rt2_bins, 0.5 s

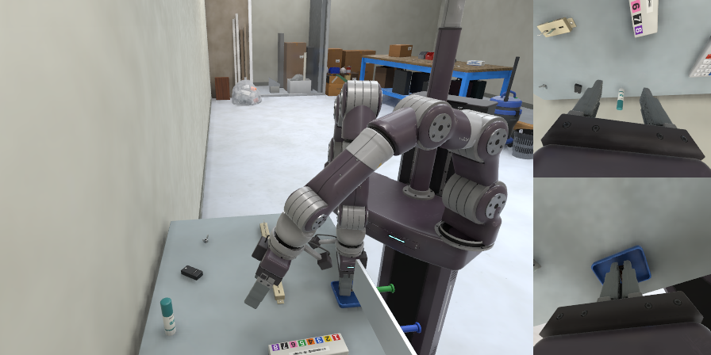R 272 15 823, 0 1 -100, -69 -72 -1, 9. L 545 -1 964, 25 -34 -91, 79 61 -1, 66. Base. Camera 872 458 1467, -56 -72 -41, -79 61 -1

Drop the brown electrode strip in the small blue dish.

0 129 128 130 128 128 128 192 128 128 128 128 128 128 76 128 128 128
